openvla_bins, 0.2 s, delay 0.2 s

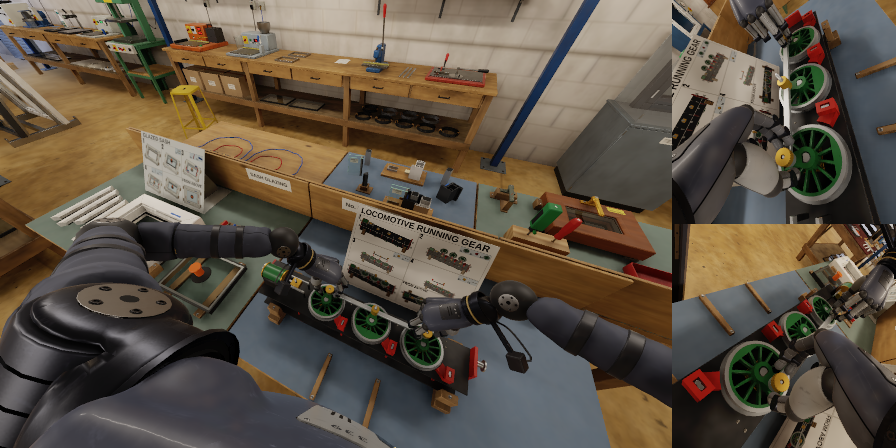R 235 279 572, 1 66 75, -100 -7 7, 30, tips 15 23 124, 24 68 125, 6 70 125, -10 40 66, -22 39 60. L -22 193 651, -1 68 74, -100 -7 5, 30, tips 15 -24 124, 25 -68 126, 7 -70 125, -10 -40 66, -22 -39 60. Base. Camera 770, 0 -67 -74

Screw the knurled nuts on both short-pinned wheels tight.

127 128 128 127 81 75 83 128 128 128 128 129 128 128 128 128 128 128 128 128 128 128 128 128 129 128 80 75 81 128 128 128 128 128 128 128 128 128 128 128 128 128 128 128 128 128 128
